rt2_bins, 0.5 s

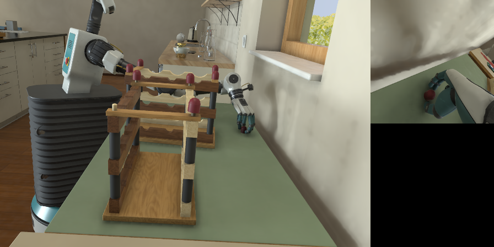R 587 -648 20, 0 0 -100, 0 -100 0, 38, tips 15 20 124, 24 74 125, 6 74 125, -10 40 66, -21 39 59. Base. Camera -316 -1596 455, 50 81 -32, 86 -51 7

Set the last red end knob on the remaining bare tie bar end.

0 127 128 128 128 128 128 177 128 132 127 128 124 128 128 124 128 128 128 128 128 128 128 128 128 128
